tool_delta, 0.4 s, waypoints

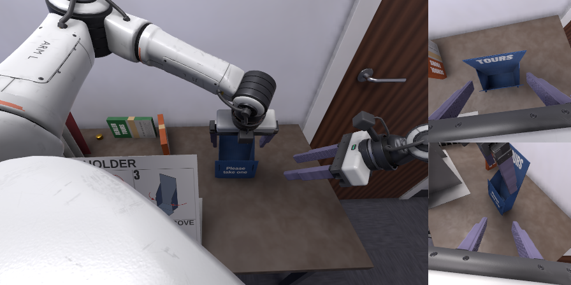R 218 416 323, -54 74 40, 59 0 81, 60. L 73 409 408, 2 90 44, 100 -1 -1, 128. Base. Head 40 45. Camera 1342, 0 71 71, 100 0 0

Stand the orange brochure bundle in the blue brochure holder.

R501500498500500500500 L498501464501522501500 B500500500
